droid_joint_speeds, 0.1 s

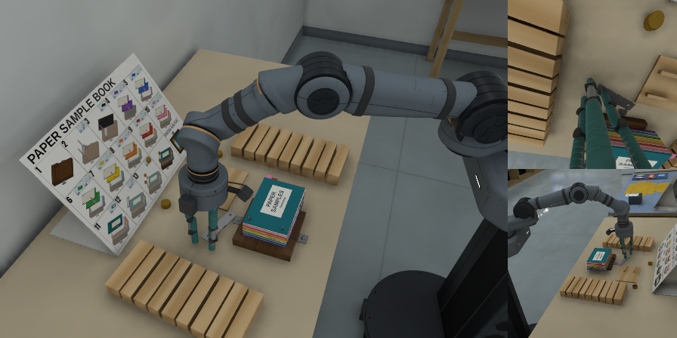R joints -27 20 73 53 -10 60 -55, 701 158 21, 4 9 -100, 67 -75 -4, 36. Torso joints 846. Base. Camera 514 709 832, 9 -69 -72, -99 -13 0

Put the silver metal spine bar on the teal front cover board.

[0.00, -0.01, 0.01, -0.01, 0.00, 0.01, 0.00, 0.72, 0.000, 0.000, 0.000, 0.00]
